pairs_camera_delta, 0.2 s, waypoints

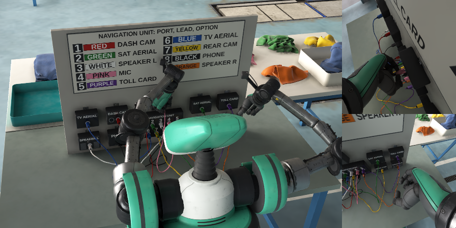R 266 3 1723, -57 69 45, 33 -31 89, 12, tips 17 28 106, 18 66 108, 6 43 75, -10 40 66, -21 39 59. L -31 -26 1853, 28 50 82, 89 -46 -2, 0, tips 15 -37 104, 18 -59 108, 6 -45 63, -10 -43 56, -22 -42 51. Base. Camera 1272, 3 -82 -57

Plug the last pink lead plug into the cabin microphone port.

R: position x=+0 y=+0 z=+3 rotation rx=-0.2 ry=+0.0 rz=+0.0 grip=+1 thumb thumb_x=+0 thumb_y=-1 thumb_z=+0 index index_x=+0 index_y=+0 index_z=+0 middle middle_x=+0 middle_y=+0 middle_z=+0 little little_x=+0 little_y=+0 little_z=-1 | L: position x=-2 y=-6 z=+8 rotation rx=+0.1 ry=+0.2 rz=+0.2 grip=+1 thumb thumb_x=+6 thumb_y=-17 thumb_z=-11 index index_x=+4 index_y=+18 index_z=-12 middle middle_x=+0 middle_y=+0 middle_z=+0 ring ring_x=+0 ring_y=+0 ring_z=-1 little little_x=+0 little_y=-1 little_z=-1 | base forward=+0 left=+0 turn_left=+0.0
